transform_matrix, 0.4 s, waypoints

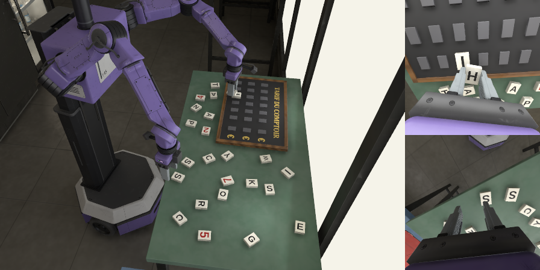R 512 -307 909, -1 0 -100, 7 100 0, 48. L 582 247 882, 0 0 -100, -6 -100 0, 32. Base. Camera 888 -997 1896, -24 65 -72, 94 35 1
right matrix: -0.997 0.072 -0.007 0.512 0.072 0.997 0.002 -0.307 0.007 0.002 -1.000 0.909; gripper: 0.048
left matrix: 0.998 -0.057 0.002 0.582 -0.057 -0.998 -0.001 0.247 0.002 0.001 -1.000 0.882; gripper: 0.032
base: 0.000 0.000 0.000

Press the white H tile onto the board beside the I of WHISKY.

right matrix: -0.997 0.081 0.001 0.523 0.081 0.997 0.005 -0.267 -0.001 0.005 -1.000 0.866
left matrix: 0.984 0.178 -0.002 0.588 0.178 -0.984 0.002 0.320 -0.002 -0.003 -1.000 0.865; gripper: 0.022
